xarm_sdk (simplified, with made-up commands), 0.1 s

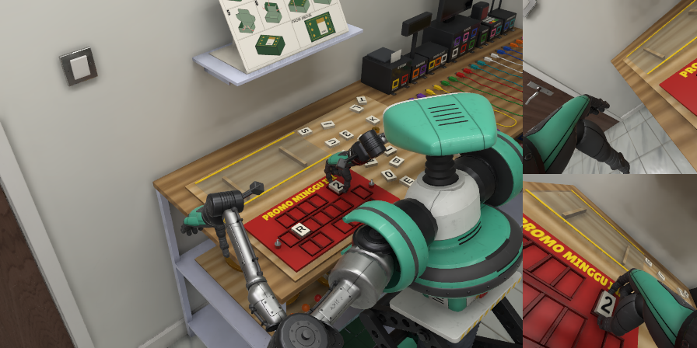R 443 -60 878, 0 0 -100, 100 0 0, 28, tips 15 17 125, 15 73 125, 6 45 62, -10 43 56, -22 41 51. L 419 414 981, -1 0 -100, -100 0 1, 96, tips 15 12 123, 21 -106 124, 4 -106 125, -13 -107 122, -28 -104 102. Base. Camera -387 874 1898, 62 -48 -62, -64 -77 -5
right.set_servo_cartesian([442.5, -60.4, 877.9, 180.0, 0.0, 90.2])
right.set_gripper_position(245)
right.move_thumb(14.8, 16.7, 124.6)
right.move_index(14.7, 73.5, 125.2)
right.move_middle(6.5, 45.4, 62.4)
right.move_ring(-10.5, 43.3, 55.6)
right.move_little(-22.0, 41.4, 51.0)
left.set_servo_cartesian([419.0, 413.8, 981.4, 179.7, 0.3, -90.3])
left.set_gripper_position(850)
left.move_thumb(15.1, 12.0, 123.1)
left.move_index(21.1, -105.7, 124.2)
left.move_middle(4.0, -106.2, 125.3)
left.move_ring(-12.5, -106.9, 121.6)
left.move_little(-28.1, -104.4, 102.2)
base.move(0.0, 0.0, 0.0)

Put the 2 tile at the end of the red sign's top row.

right.set_servo_cartesian([442.7, -60.3, 878.6, 180.1, 0.0, 90.2])
right.set_gripper_position(236)
right.move_thumb(15.0, 17.8, 124.4)
right.move_index(14.7, 74.5, 125.1)
right.move_middle(6.5, 45.0, 62.6)
right.move_ring(-10.7, 43.6, 55.4)
right.move_little(-21.5, 41.4, 50.9)
left.set_servo_cartesian([419.4, 413.6, 981.2, 179.6, 0.3, -90.3])
base.move(0.1, 0.0, 0.0)
